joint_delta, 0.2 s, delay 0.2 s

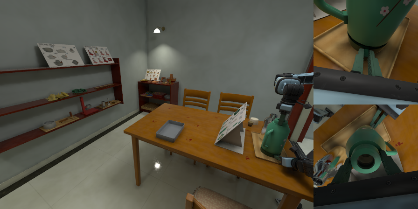R joints 97 0 -90 69 -94 89 -69, 483 58 1006, 0 0 -100, 66 75 0, 64. L joints 38 21 -30 57 -83 70 -97, 479 131 774, 5 -88 -47, -100 -5 0, 11. Torso joints 503. Base. Camera 1183 913 1413, 13 -93 -36, -99 -13 -1

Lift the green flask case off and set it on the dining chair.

R516501510503509514503480 L501499500497500502498489 B500500500
